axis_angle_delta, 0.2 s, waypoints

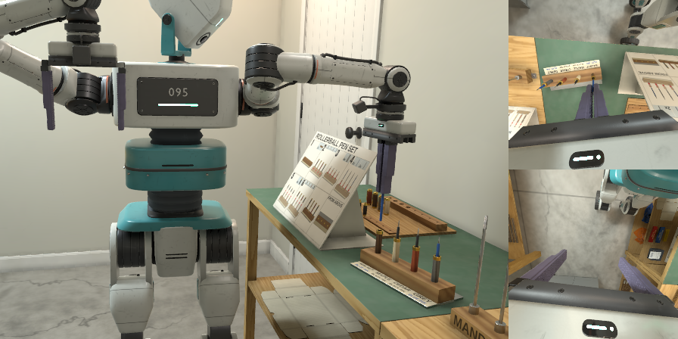R 350 -200 351, 0 0 -100, 0 100 0, 128. L 360 479 203, 0 0 -100, -96 -28 0, 5. Base. Camera 1437 -66 486, -96 20 -21, 20 98 3

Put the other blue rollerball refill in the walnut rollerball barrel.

left position: 0.0 0.0 -1.5; gripper: 0.0
base: 0.0 0.0 0.0
